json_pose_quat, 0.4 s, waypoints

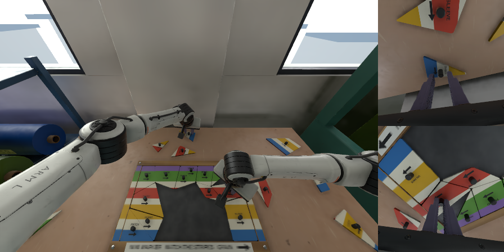R 363 -170 34, 17 -19 -97, 73 68 -1, 11. L 697 1 31, 47 -6 -88, 14 99 0, 32. Base. Head 0 42. Camera 154 0 565, 74 0 -67, 0 -100 0
{"right": {"position": [0.363, -0.170, 0.034], "rotation": [0.118, 0.395, 0.910, -0.055], "gripper": 0.011}, "left": {"position": [0.697, 0.001, 0.031], "rotation": [0.242, 0.066, 0.968, -0.016], "gripper": 0.032}, "base": [0.000, 0.000, 0.000], "head": [0.001, 0.733]}

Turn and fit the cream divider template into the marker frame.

{"right": {"position": [0.361, -0.170, 0.031], "gripper": 0.000}, "left": {"position": [0.697, 0.001, 0.024]}}
